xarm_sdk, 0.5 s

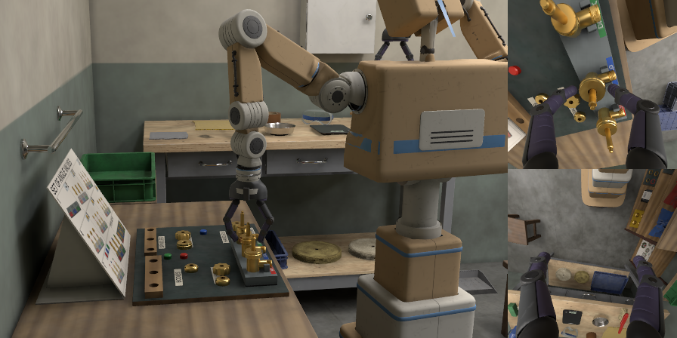R 393 -114 452, 0 0 -100, 0 100 0, 126, tips 0 -74 146, 0 74 147. L -68 533 88, 0 0 -100, -43 -90 0, 47, tips 0 32 146, 0 -32 147. Base. Camera -1484 967 609, 93 -29 -23, -30 -95 1
right.set_servo_cartesian([393.1, -113.6, 452.0, -179.8, -0.1, 180.0])
right.set_gripper_position(850)
right.move_thumb(0.0, -74.4, 146.1)
right.move_index(0.0, 73.6, 146.7)
left.set_servo_cartesian([-68.5, 533.2, 87.6, -180.0, -0.2, -25.4])
left.set_gripper_position(319)
left.move_thumb(0.0, 32.3, 146.2)
left.move_index(0.0, -31.7, 146.7)
base.move(0.0, 0.0, 0.0)

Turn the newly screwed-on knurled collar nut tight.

right.set_servo_cartesian([393.0, -113.6, 452.1, -179.8, -0.1, 180.0])
left.set_servo_cartesian([-68.2, 532.9, 87.4, -180.2, 0.0, 4.0])
left.set_gripper_position(153)
left.move_thumb(0.0, 16.2, 143.3)
left.move_index(0.0, -11.1, 141.8)
base.move(0.1, 0.0, 0.0)
